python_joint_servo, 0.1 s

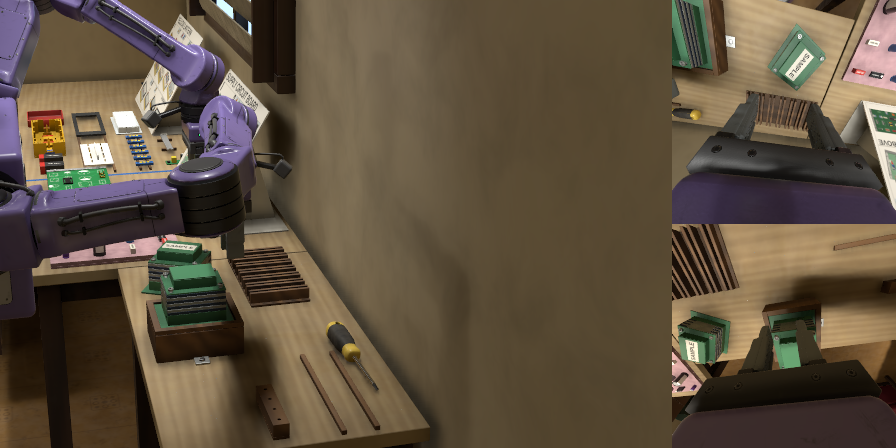R joints 98 16 89 95 -47 -110 -66, 452 24 931, 1 0 -100, 1 -100 0, 34. L joints 160 33 22 117 -22 -74 56, 436 225 975, 0 0 -100, 2 100 0, 68. Torso joints 677. Base. Camera 120 -1618 1591, 28 90 -35, 96 -29 2
right.servo_j([1.714, 0.278, 1.551, 1.652, -0.826, -1.923, -1.159])
right.gripper.move(0.034)
left.servo_j([2.801, 0.571, 0.392, 2.044, -0.381, -1.286, 0.986])
left.gripper.move(0.068)
torso.move(0.677)
base.move(0.000, 0.000, 0.000)

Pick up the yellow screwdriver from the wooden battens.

right.servo_j([1.799, 0.312, 1.444, 1.618, -0.803, -1.820, -0.711])
left.servo_j([2.802, 0.571, 0.392, 2.044, -0.380, -1.288, 0.986])
